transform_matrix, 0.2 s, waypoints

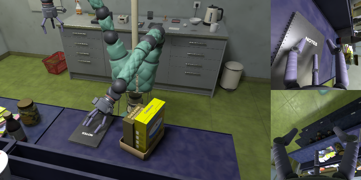R 374 -437 322, 0 0 -100, 0 100 0, 102. L 862 -61 40, 71 -46 -53, 43 -31 85, 66. Camera 1506 288 743, -80 -15 -57, -18 98 -1
right matrix: -1.000 0.001 -0.001 0.374 0.001 1.000 0.001 -0.437 0.001 0.001 -1.000 0.322; gripper: 0.102
left matrix: 0.549 0.433 0.715 0.862 0.836 -0.307 -0.455 -0.061 0.023 0.847 -0.531 0.040; gripper: 0.066

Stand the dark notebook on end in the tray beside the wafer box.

right matrix: -1.000 0.000 -0.001 0.375 0.000 1.000 0.000 -0.436 0.001 0.000 -1.000 0.322
left matrix: 0.550 0.456 0.700 0.810 0.835 -0.303 -0.459 -0.112 0.003 0.837 -0.547 0.030; gripper: 0.067
